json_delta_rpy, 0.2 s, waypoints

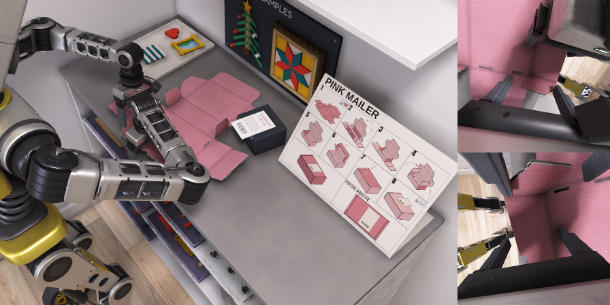R 366 -26 16, 0 22 -98, 100 8 1, 98. L 398 56 68, -19 -9 -98, -98 -8 20, 82. Base. Camera -92 -868 1090, 45 46 -77, 71 -70 -1

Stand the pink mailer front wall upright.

{"right": {"position": {"x": -2.8, "y": -2.8, "z": -14.0}, "rotation": {"roll": -0.7, "pitch": 3.9, "yaw": -0.2}}, "left": {"position": {"x": 31.8, "y": 3.7, "z": 10.0}, "rotation": {"roll": 1.1, "pitch": -11.7, "yaw": 0.4}, "grip": 0.73}, "base": {"forward": 0.1, "left": -0.1, "turn_left": 0.0}}
